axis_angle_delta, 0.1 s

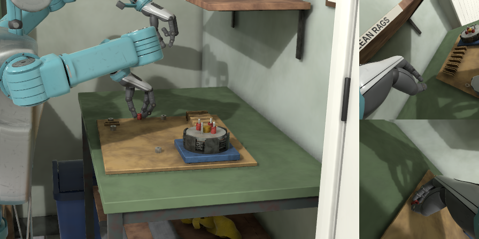R 522 54 32, 0 0 -100, 98 -20 0, 10, tips 14 32 124, 24 54 126, 6 59 125. L 641 114 235, 13 -12 -98, -73 66 -18, 1, tips 16 -35 124, 16 -59 125, 7 -43 74. Base. Camera -154 -1614 561, 42 86 -29, 90 -44 1

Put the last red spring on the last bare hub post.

right gripper: 0.0; thumb: 0.1 0.6 -0.1; index: 0.0 -0.1 -0.1; middle: 0.0 -0.2 -0.1
left position: 0.0 0.0 0.0; gripper: 0.1; thumb: 0.0 0.1 0.0; index: 0.0 0.0 0.0; middle: 0.0 0.0 0.0
base: 0.0 0.0 0.0
